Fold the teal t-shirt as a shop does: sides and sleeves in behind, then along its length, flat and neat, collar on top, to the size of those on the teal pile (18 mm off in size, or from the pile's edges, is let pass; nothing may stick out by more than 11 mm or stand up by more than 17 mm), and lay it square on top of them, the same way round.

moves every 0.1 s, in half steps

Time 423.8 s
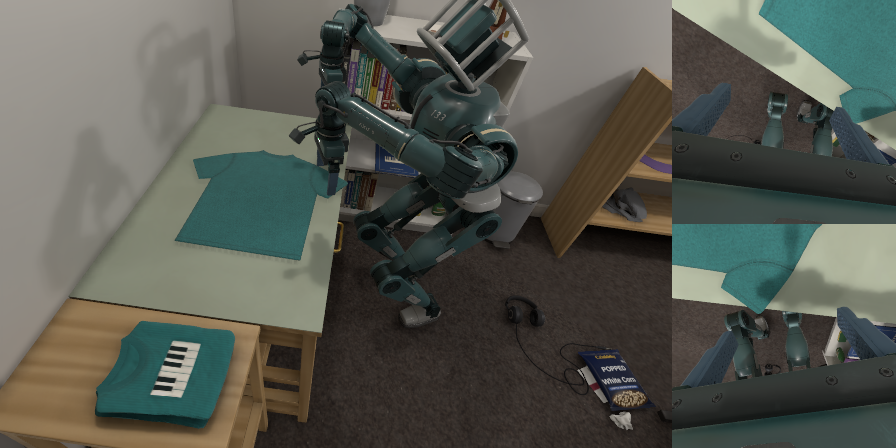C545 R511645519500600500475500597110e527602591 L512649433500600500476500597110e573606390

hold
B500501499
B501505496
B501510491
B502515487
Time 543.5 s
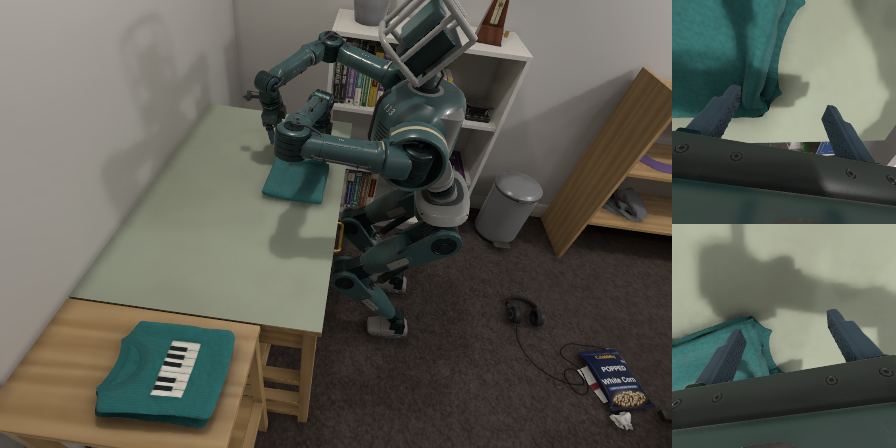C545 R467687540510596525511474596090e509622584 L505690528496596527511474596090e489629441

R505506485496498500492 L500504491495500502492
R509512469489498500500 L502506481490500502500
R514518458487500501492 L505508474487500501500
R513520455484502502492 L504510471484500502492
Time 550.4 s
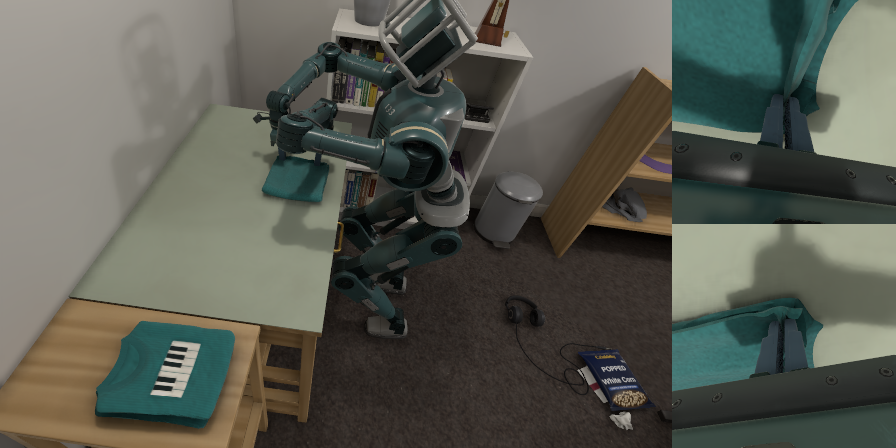C545 R474703526507600499511500599005e510632588 L507703521493600501511500599004e490630451

R503502499 L503504499
R500506500 L502506501
R500506500
hold
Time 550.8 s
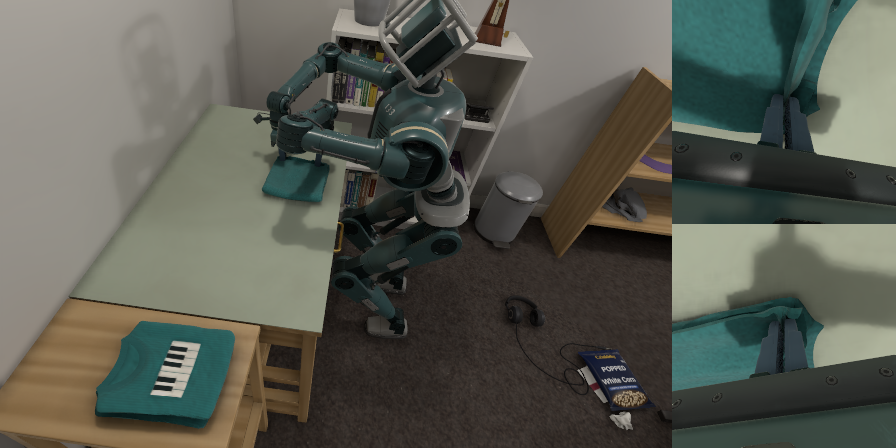C545 R475704526507600499511500599005e510633588 L507703521493600501511500599004e490630451

hold
R501500498500500500512 L500500504500500500510
L500500509
hold
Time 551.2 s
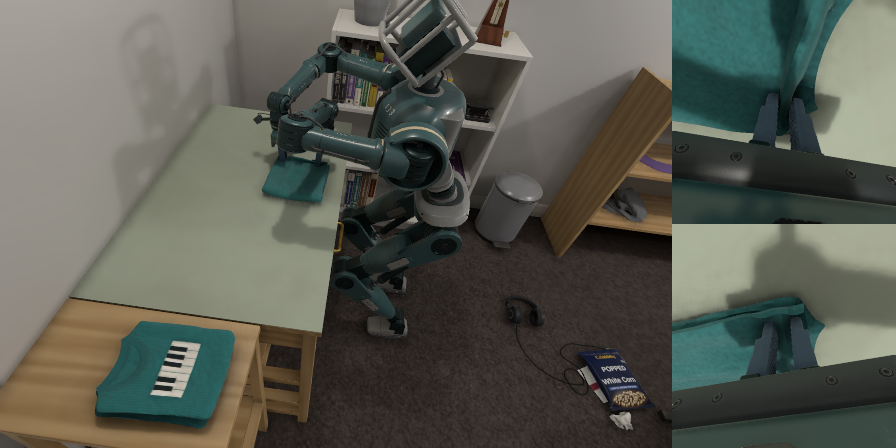C545 R475704526507600499511500599017e510633588 L508703522493600501511500599014e490630452

hold
L500500500
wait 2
R500500504500500500512 L500500504500500500510
R500500511 L500500509
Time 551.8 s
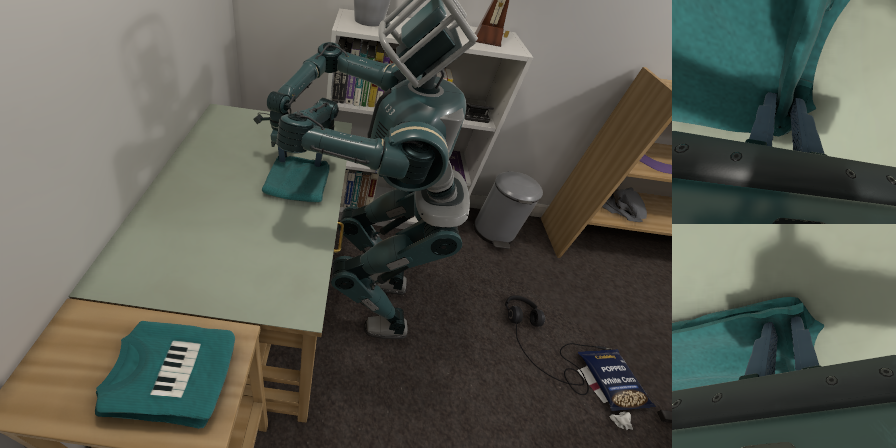C545 R475704526507600499511500599023e510633588 L508703523493600501511500599022e490630452

R500500509
L501500503
hold
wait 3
R500490500 L500490500
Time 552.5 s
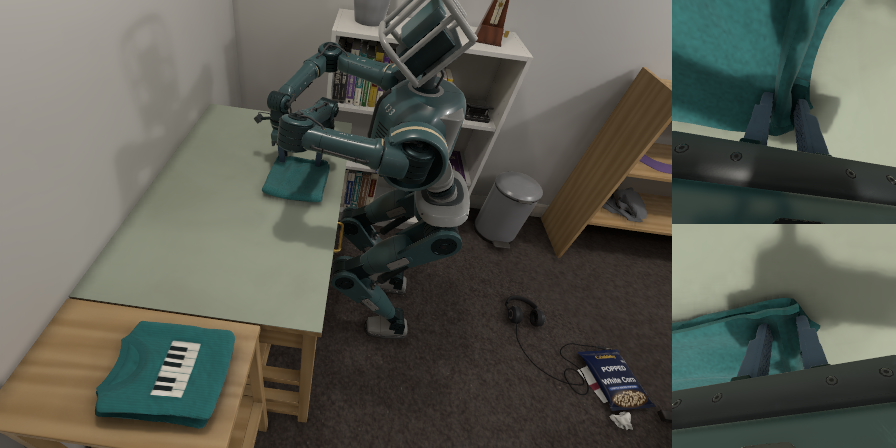C545 R475704527507600499511500599029e511633589 L508703524493600501511500599024e491630453

R499478502 L500476500500502500500
R498468504 L499466493500504500500
R499468506 L498462484500508500500
R499472508501500503500 L498464475498512499500
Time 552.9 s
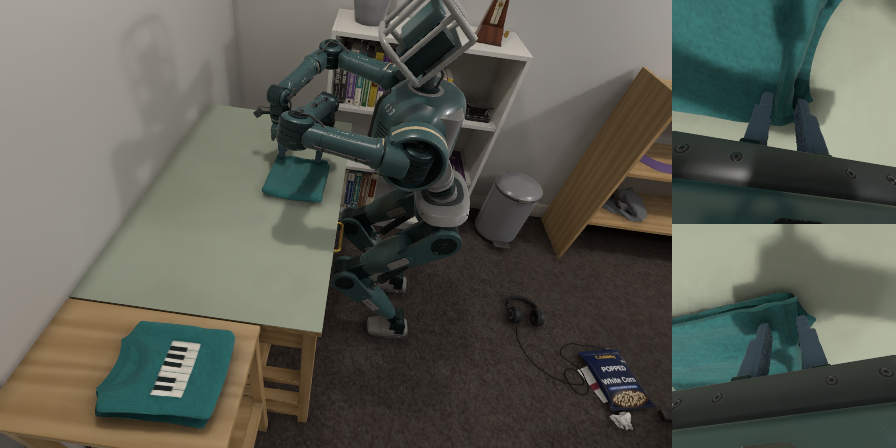C545 R475698528507600499511500599029e511630590 L507697522493600501514500599024e490627451

R498476510 L496466468499514497500
R497480512 L496470459499514497500e499478452
R495480515499500502500 L494472449499516497500
R496480520 L491474440499518497500
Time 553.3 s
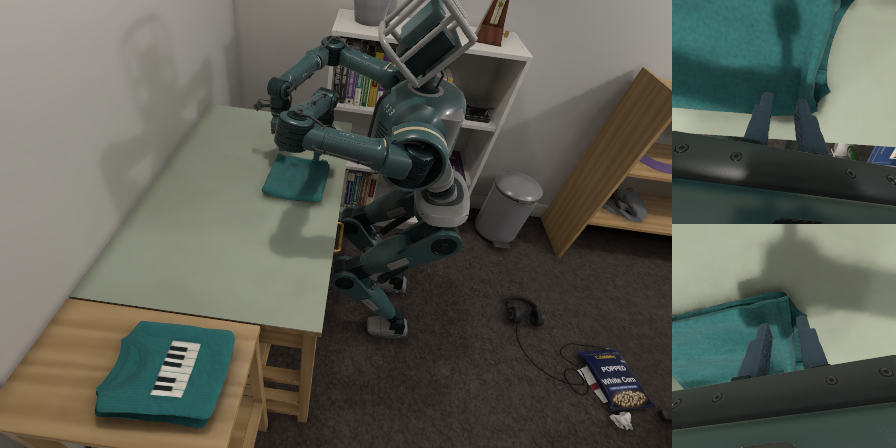C545 R474693530505600499511500599029e513628592 L507690514495600501525500597024e490623441

R494480524501500503500 L490476428499518497500
R492484525 L490482417499520497500
R490484528501500503500 L490486408497520497500
R491486531 L486490400497518497500e527498396
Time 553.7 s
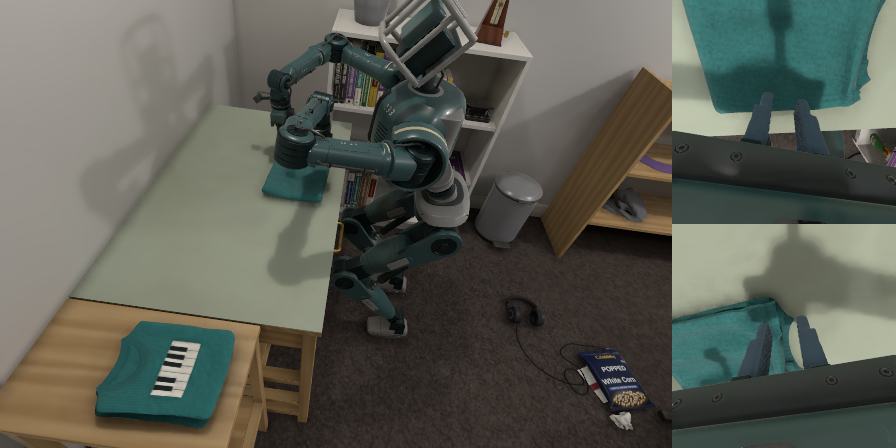C545 R472690536503600500511500599029e515626596 L504686496497600501539500592024e493622422

R490488533501500503500 L485494393499518497500e539500389
R490492533 L485498389499518497500
R489494535501500503500 L484502386498518499500
R490496533 L485506389496516498500
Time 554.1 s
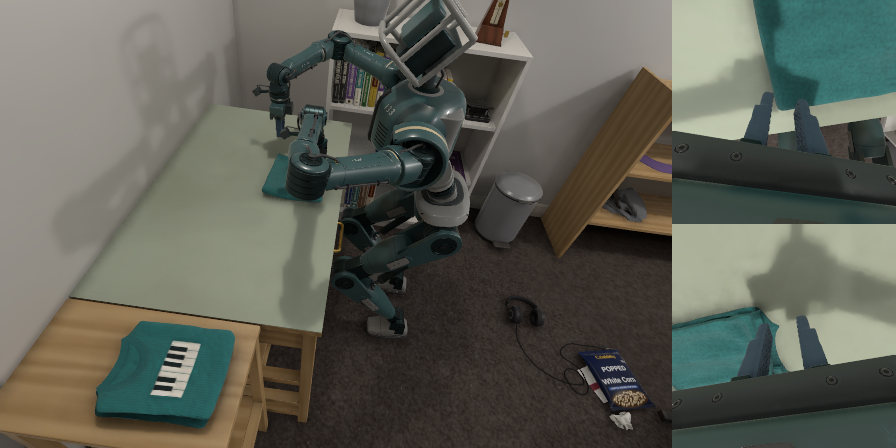C545 R470688543502600500511500599029e518625600 L501685473498600501551500586024e503624397

R490496533499500502500 L485508393497514497500
R490498528499500502500 L487510405499512497500
R492500525 L489510419498510499500
R496500514 L493506451498506499500
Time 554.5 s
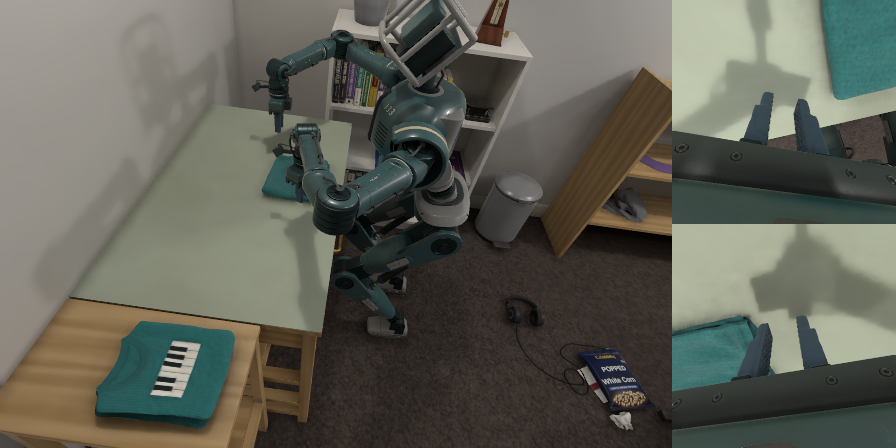C545 R469687548501600500511500599029e520626603 L498687455500600501558499581024e518628380

hold
hold
L500500500
L501500503500500500540
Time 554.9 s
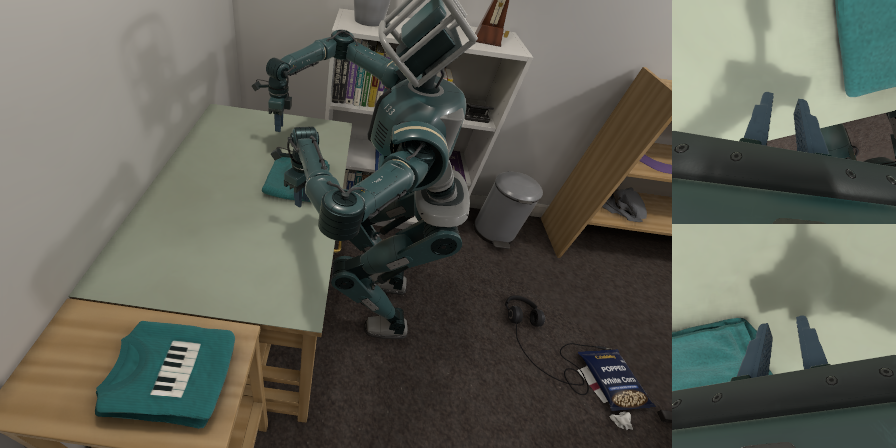C545 R468687550501600500511500599029e521626603 L497687451500600500560500580024e520629378

L499498523500496500540
L495496546500490500540e460482537
Re501490498 L493496562500486500540
L490498568500484500540
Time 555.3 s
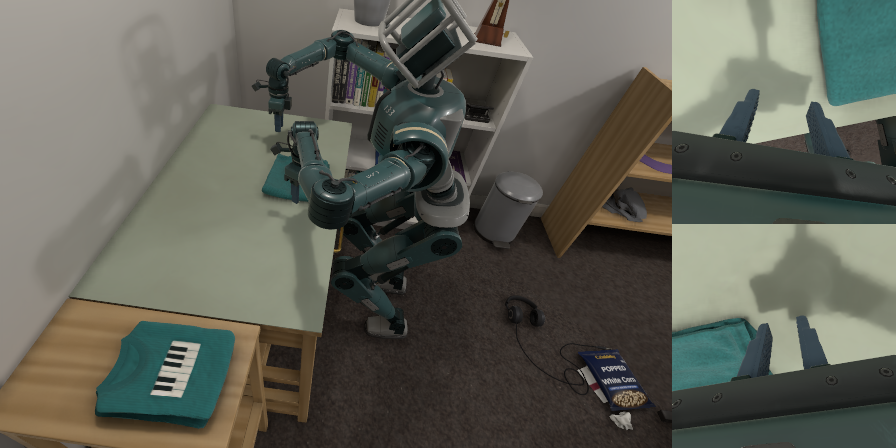C545 R468687550501600500511500599029e521625603 L497687459500600500555500584057e513626385

L492500575500482500540
R500502500500500500500 L490504578500480500533
L489504580500478500500
L489508576502478501500
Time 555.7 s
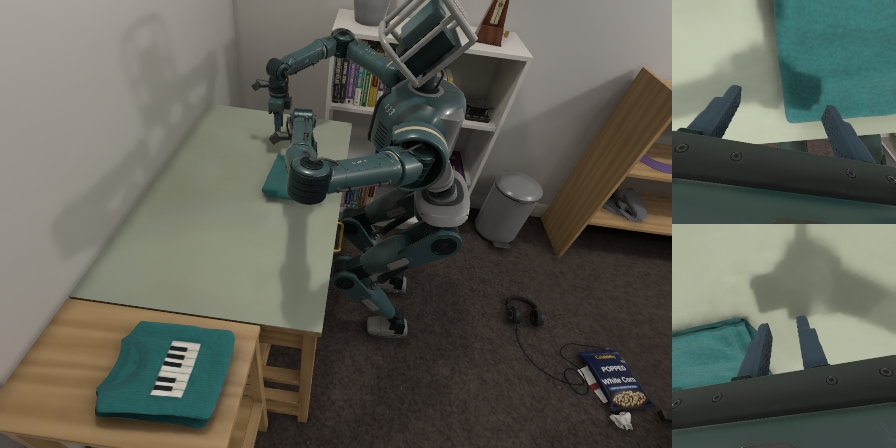C545 R468687550500600500511500599029e521624603 L495687475500600500542500591093e501625401

L491512570502480501500
L491514566499480502500
L489516561499480502500
L490520554500480500500
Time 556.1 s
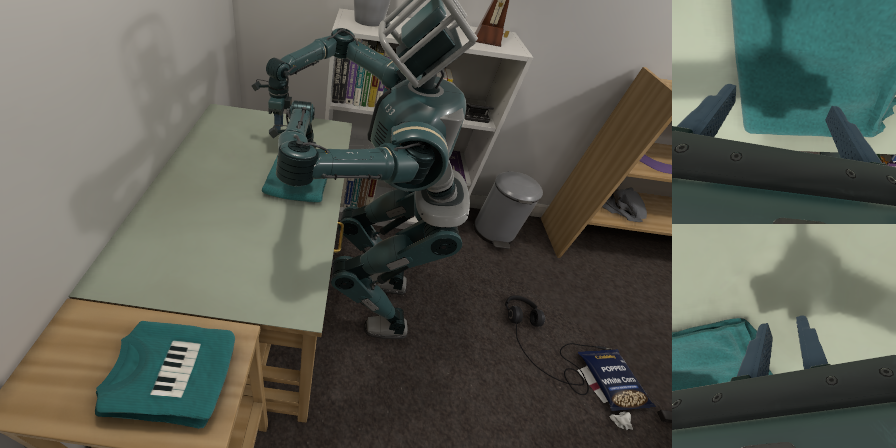C545 R468687550500600500511500599029e521624603 L493690490500600499527501596099e494626415

L491520546502480501500
L492520538502482501500e490504539
L494518530500486500500
L496518524500490500500
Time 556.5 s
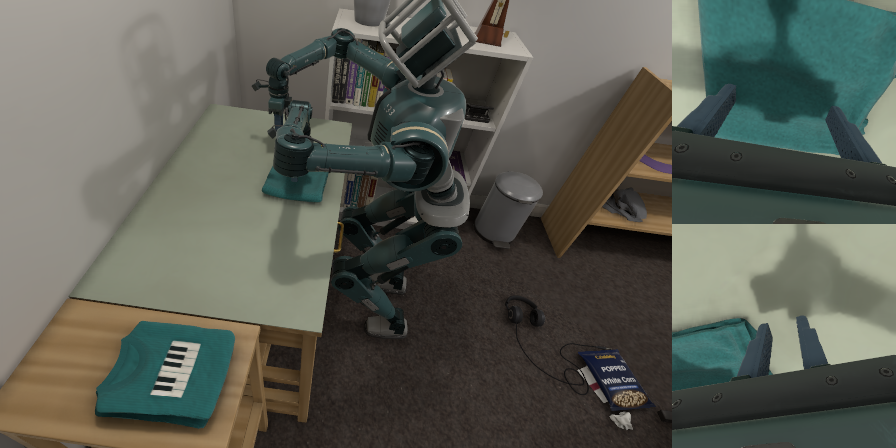C545 R468687550500600500511500599029e521624603 L491694498500600499514501599099e491627424

L498522514500494500500
L498528504
L498524499
L500520500
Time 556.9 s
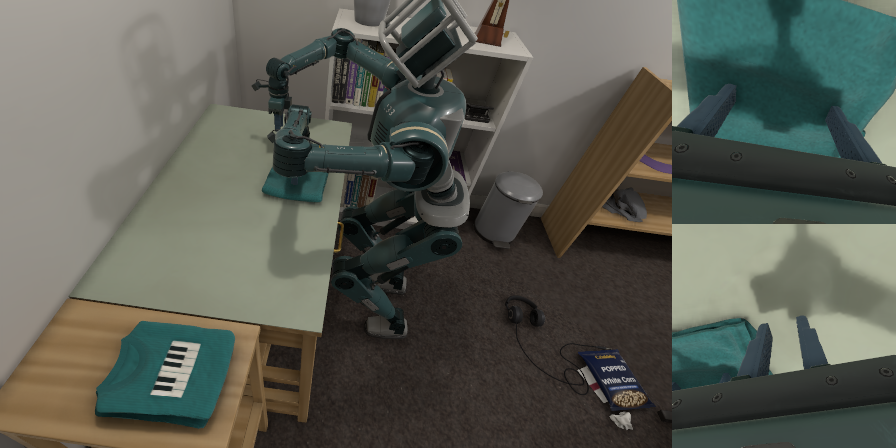C545 R468687550500600500511500599029e521624603 L491699500500600499511501599099e491630426

hold
L500504500
hold
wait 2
L500504500
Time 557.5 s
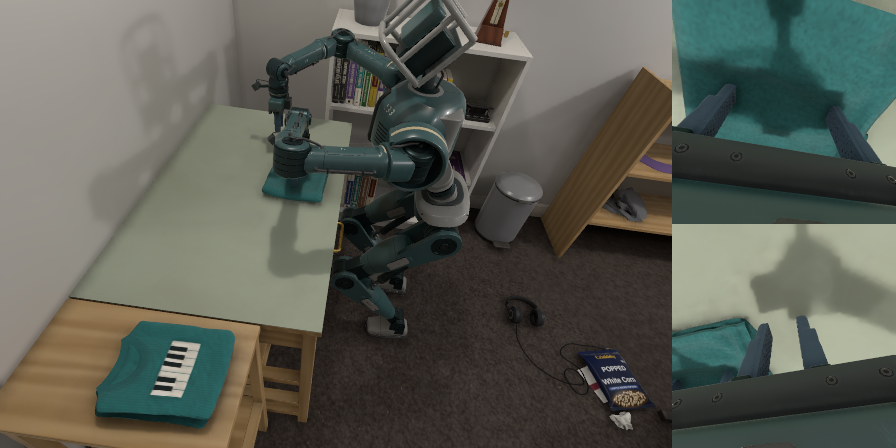C545 R468687550500600500511500599029e521624603 L491701500500600499511501599099e491631427

L500506500
L500506500
L500504500
L500506500
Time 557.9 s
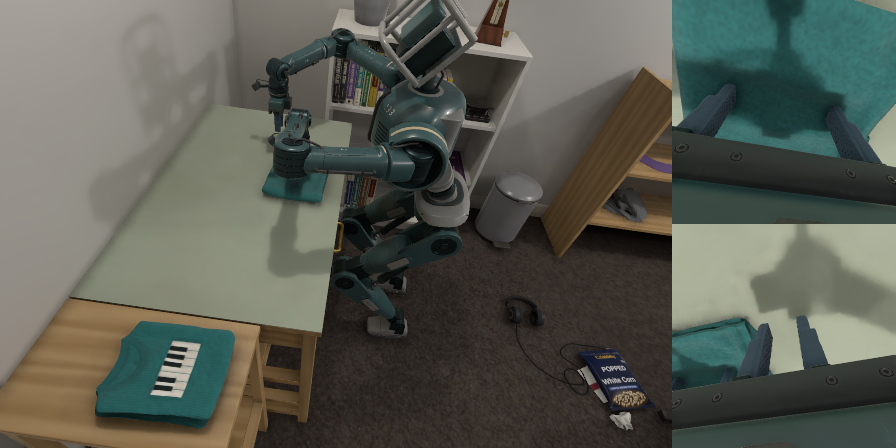C545 R468687550500600500511500599029e521624603 L491702500500600499511501599099e490632427

L500506500
L500506500
L500506500
L500506500
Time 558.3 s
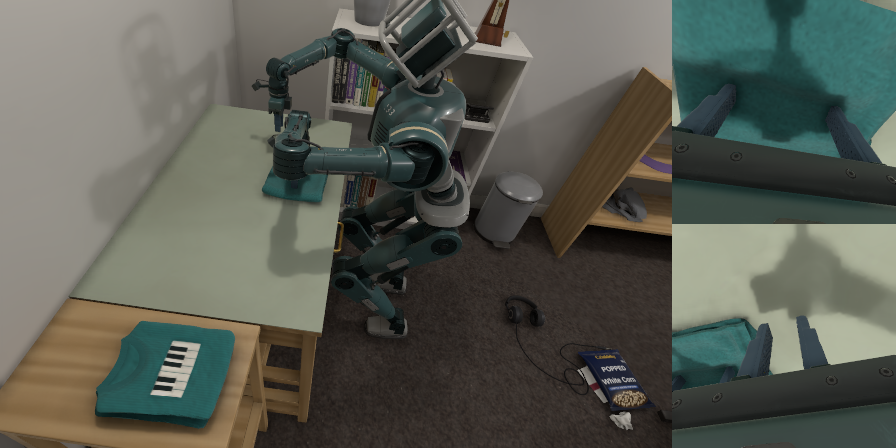C545 R468687550500600500511500599029e521624603 L491703500500600499511501599099e490632427

L500504500
hold
hold
hold
L501502498500508500500
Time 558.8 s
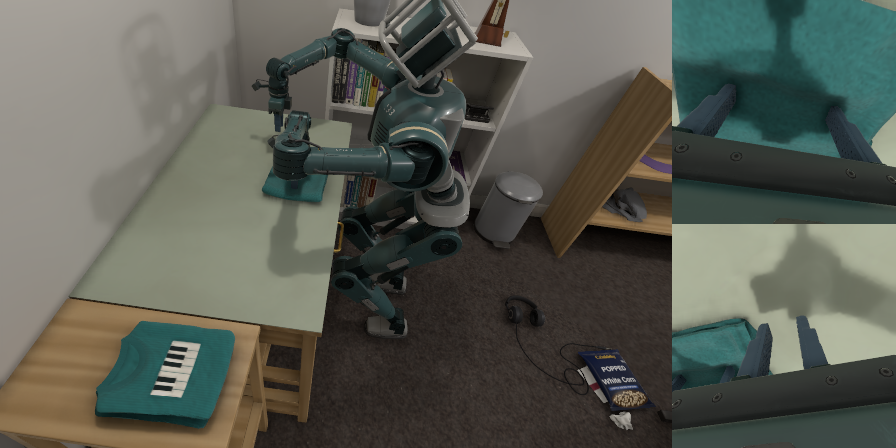C545 R468687550500600500511500599029e521624603 L491704500500600499512501599099e490633427

L501504498500516500500
L499506497500520500500
L499506497500520500500
L500506496500520500500
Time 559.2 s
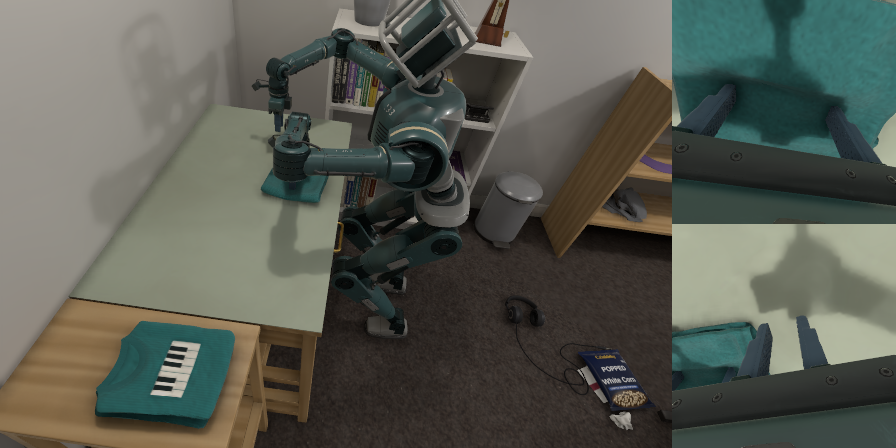C545 R468687550500600500511500599029e521624603 L491705500500600500524500597099e490633426

L501504494500522500500
L500504491500522500500
L498504488500522500500
L498504488500520500500
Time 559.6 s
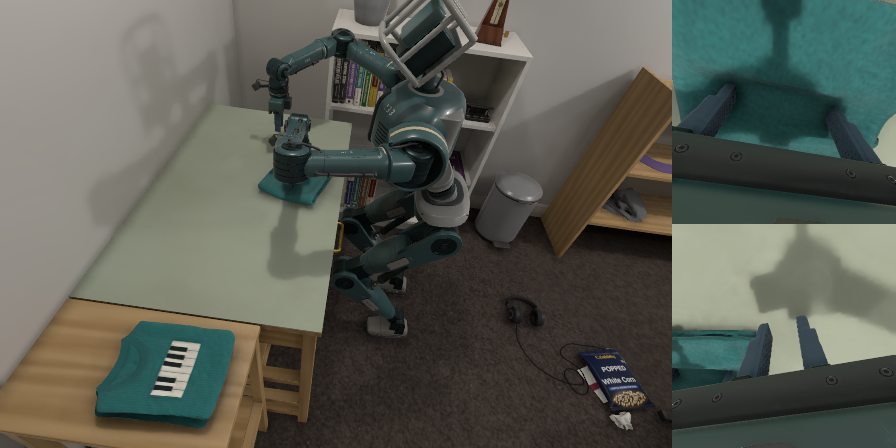C545 R468687550500600500511500599029e521624603 L490705498499600500541500591099e491633424

L499504487498520499500
L499506487498522499500
L499504487498520499500
L500504489500514500500
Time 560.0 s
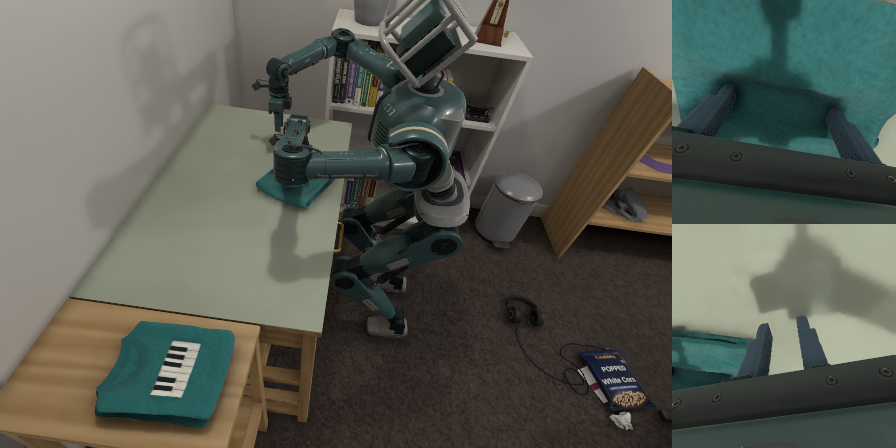C545 R468687550500600500511500599029e521624603 L490705496500600500553500585099e491633422

hold
hold
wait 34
L500504496498504499500
L500504491498512499500
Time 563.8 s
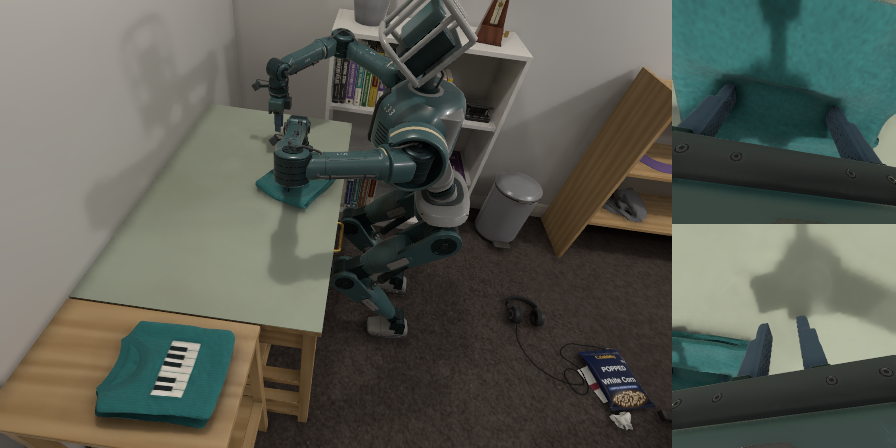C545 R468687550500600500511500599029e521624603 L490705495500600500556500583099e491633421

L498504484498518499500
L499504482500522500500
L500504480500522500500
L502504479498522499500
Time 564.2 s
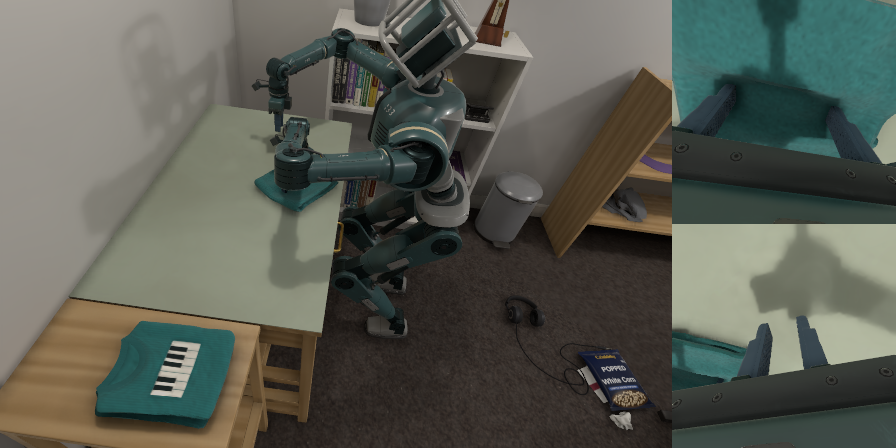C545 R468687550500600500511500599029e521624603 L490705492500600501567500574099e492633418

L502504479498522499500
L505504478500522500500
L507504479500522500500
L508504477498522499500
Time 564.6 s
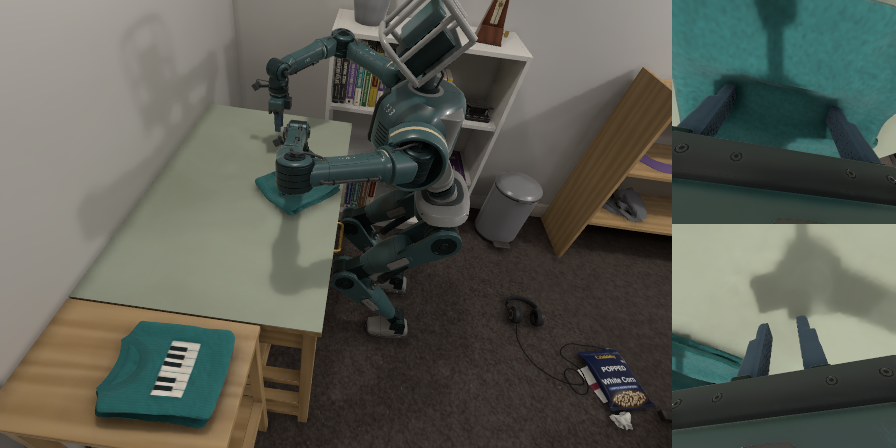C545 R468687550500600500511500599029e521624603 L491705488500600501578500563099e494633414

L510506478498524499500
L510504476498522499500
L512504477498522499500
L512506477498522499500
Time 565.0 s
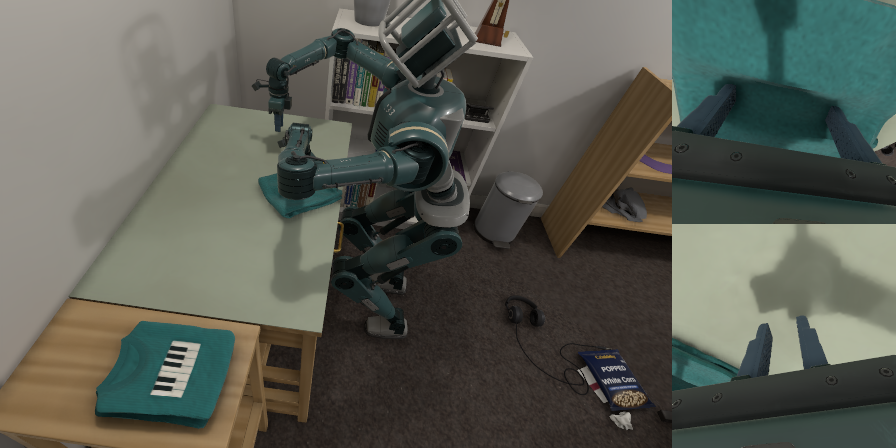C545 R468687550500600500511500599029e521624603 L493705484500600500587500549099e495633410

L514506478500522500500
L515504476500522500500
L515504476498522499500
L514506478498522499500
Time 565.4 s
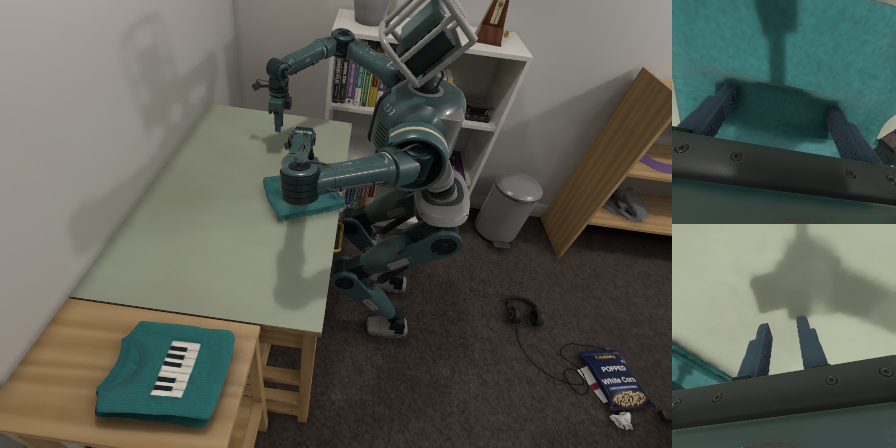C545 R468687550500600500511500599029e521624603 L495705479500600501594500534099e497633406

L516506479498522499500
L517504477498522499500
L516504479498522499500
L517506481500522500500
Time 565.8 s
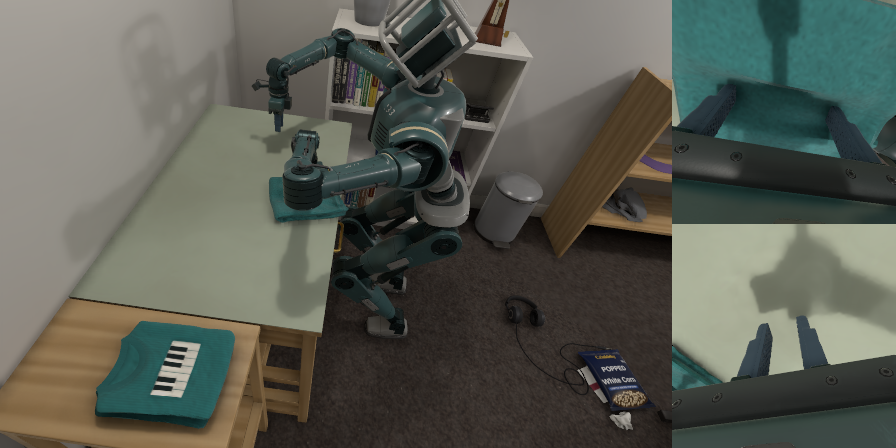C545 R468687550500600500511500599029e521624603 L498705475500600500598500518099e499633402

L517504481500522500500
L515504480498522499500
L514506482498522499500
L514504482498524499500
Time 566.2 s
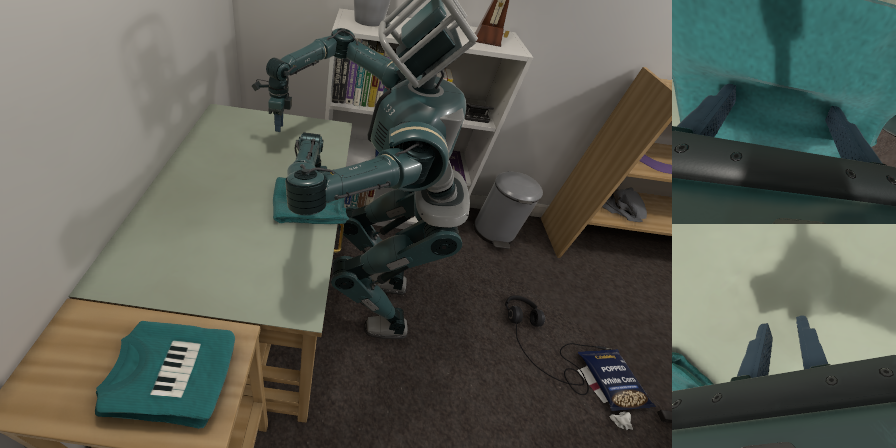C545 R468687550500600500511500599029e521624603 L501705472499600500600501502099e501633398

L513504484498522499500
L513504486500516500500
L512504488500512500500
L510504487
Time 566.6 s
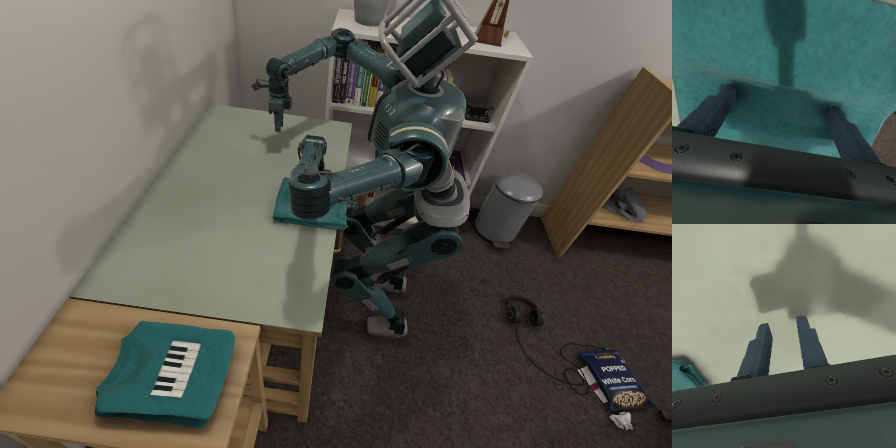C545 R468687550500600500511500599029e521624603 L503705469499600501599501489099e503633395

L509504489
L508504492
L505504493
L504504495
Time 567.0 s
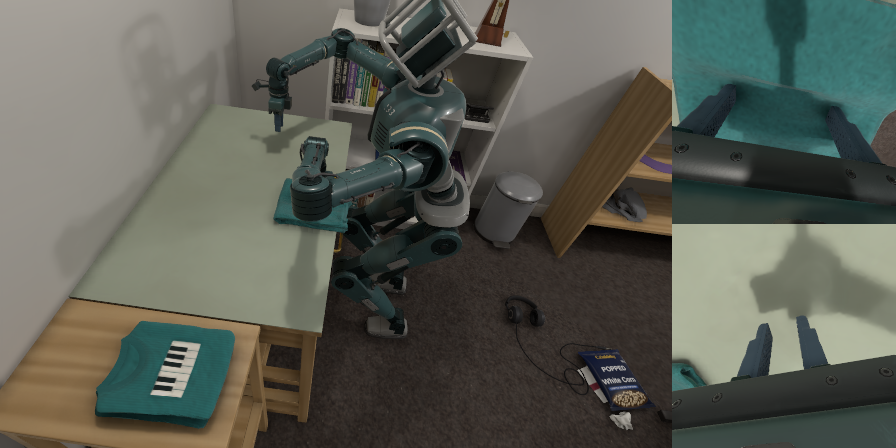C545 R468687550500600500511500599029e521624603 L505705468499600501599501489099e504633394

L504504495
hold
hold
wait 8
L503504497498502499500
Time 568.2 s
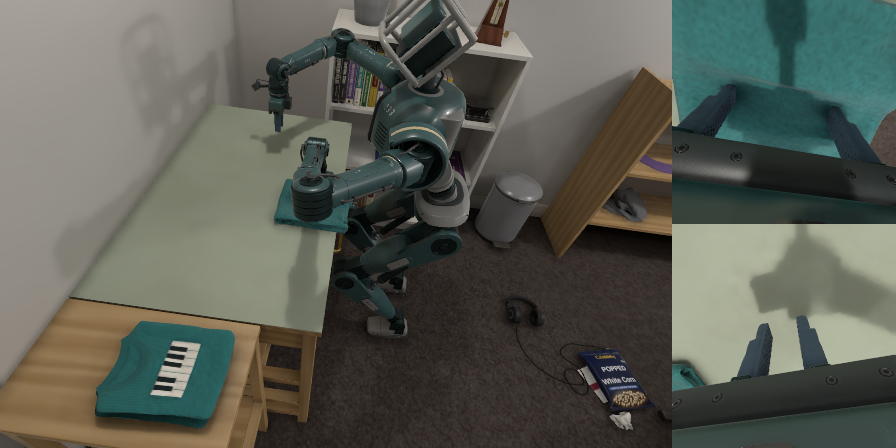C545 R468687550500600500511500599029e521624603 L505705467499600500599501489099e505633394

L505504498
L507504499500504500500
L507504499500504500500
hold
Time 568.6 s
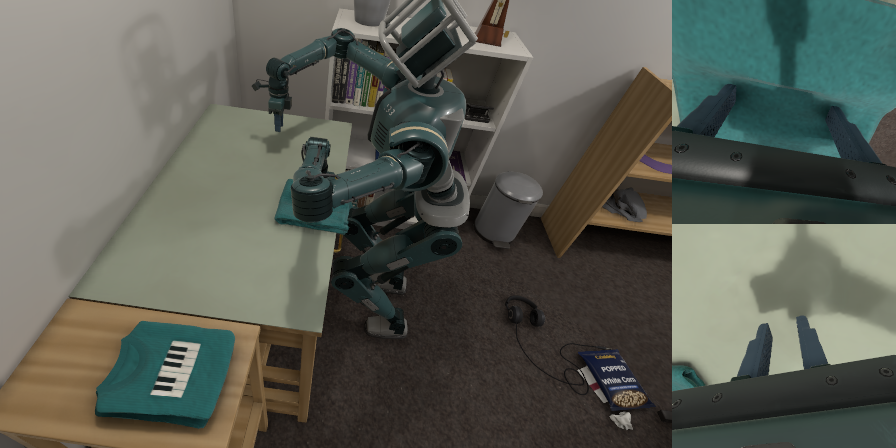C545 R468687550500600500511500599029e521624603 L506705467499600500599501486099e505633394

hold
L503504499
L500494500
L503486499
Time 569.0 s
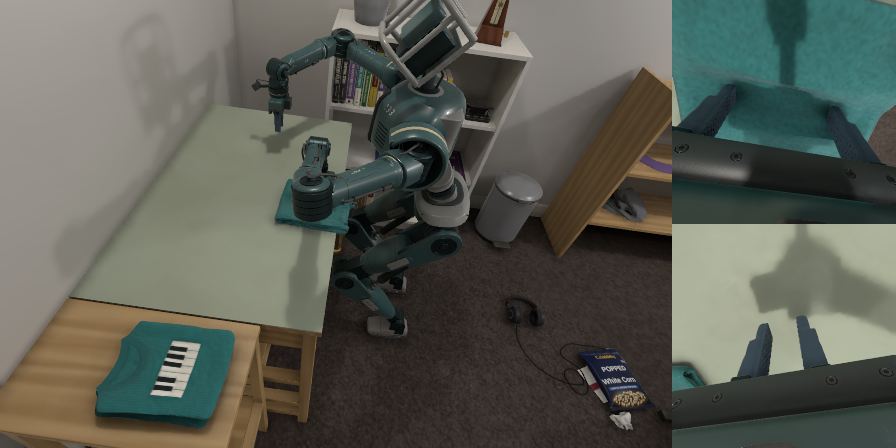C545 R468687550500600500511500599029e521624603 L506704467500600500599500486099e505633394

L503474499
L502458501
L498446499500498500500
L495442496501496498500
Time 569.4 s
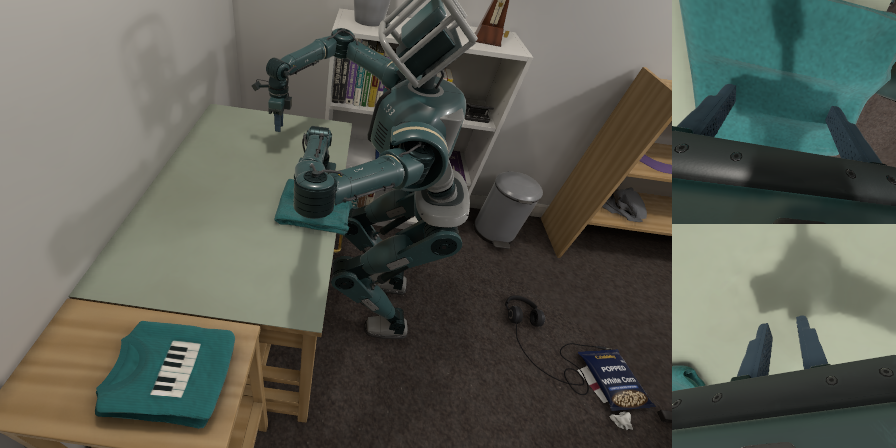C545 R468687550500600500511500599029e521624603 L506696467499600500599500486099e506629393

L493446495501496498500
L491456496
L493472497
L496486498
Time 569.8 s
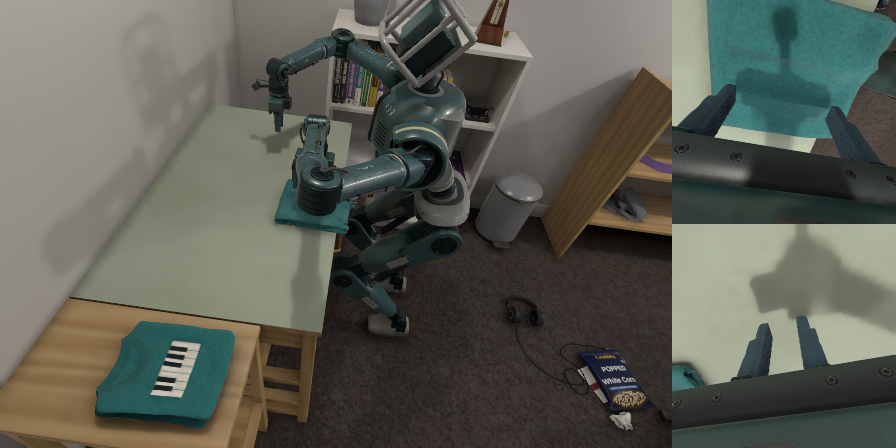C545 R468687550500600500511500599029e521624603 L505686466500600500599500488099e508625391

hold
hold
hold
B498501500
B491505500
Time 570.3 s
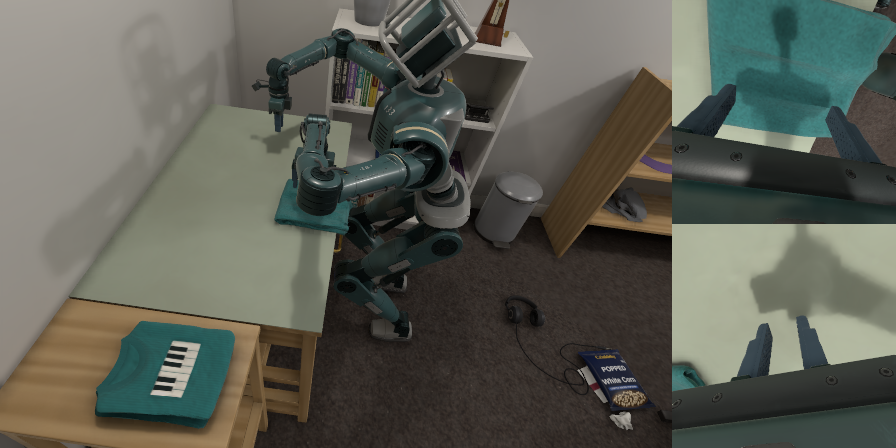C545 R469687549501600500511500599029e521624603 L505686466500600500599500488099e508625391

B480511500
B469516500
B460521500
B453525500
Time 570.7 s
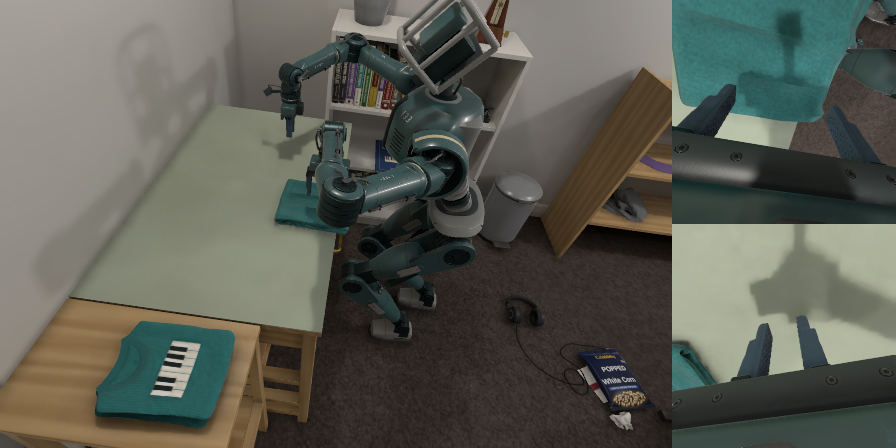C545 R482687540501600500511500599029e532624595 L518686457500600500599500488099e519625383

B448528500
B444530500
B442532500
B442531500
